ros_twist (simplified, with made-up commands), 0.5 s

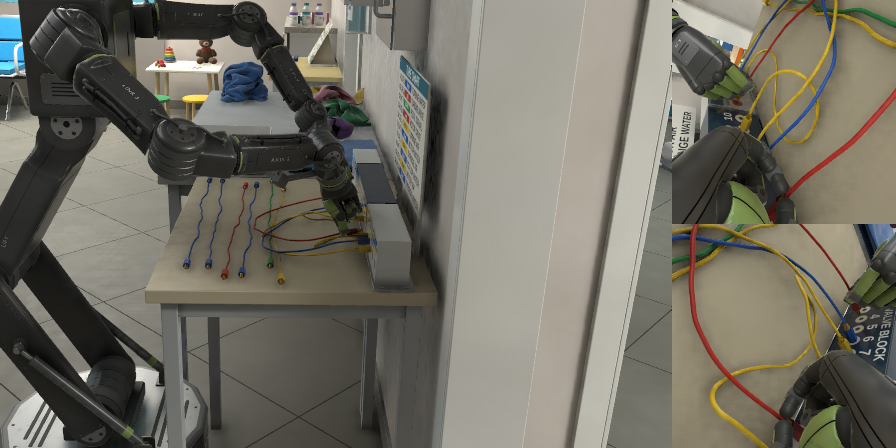R 589 -189 28, 36 -19 -91, -2 98 -21, 0, tips 18 37 106, 19 55 108, 7 44 67, -10 42 60, -21 41 54. L 591 42 35, 46 -1 -89, 3 100 0, 0, tips 17 -36 107, 19 -54 108, 7 -44 67, -10 -42 59, -21 -40 54. Base. Camera 469 -1667 597, 6 94 -34, 100 -5 3

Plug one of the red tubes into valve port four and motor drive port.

right_twist: {linear: {x: 0.017, y: -0.002, z: -0.004}, angular: {x: 0.00, y: -0.01, z: -0.02}}
right_gripper: {position: 0.000}
right_thumb: {thumb_x: 0.000, thumb_y: 0.000, thumb_z: 0.000}
right_index: {index_x: 0.000, index_y: 0.000, index_z: 0.000}
right_middle: {middle_x: 0.000, middle_y: 0.000, middle_z: 0.000}
right_ring: {ring_x: 0.000, ring_y: 0.000, ring_z: 0.000}
right_little: {little_x: 0.000, little_y: 0.000, little_z: 0.000}
left_twist: {linear: {x: 0.018, y: 0.001, z: -0.001}, angular: {x: 0.00, y: -0.01, z: 0.02}}
left_gripper: {position: 0.000}
left_thumb: {thumb_x: 0.000, thumb_y: 0.000, thumb_z: 0.000}
left_index: {index_x: 0.000, index_y: 0.000, index_z: 0.000}
left_middle: {middle_x: 0.000, middle_y: 0.000, middle_z: 0.000}
left_ring: {ring_x: 0.000, ring_y: 0.000, ring_z: 0.000}
left_little: {little_x: 0.000, little_y: 0.000, little_z: 0.000}
cmd_vel: {linear: {x: 0.000, y: 0.000}, angular: {z: 0.000}}
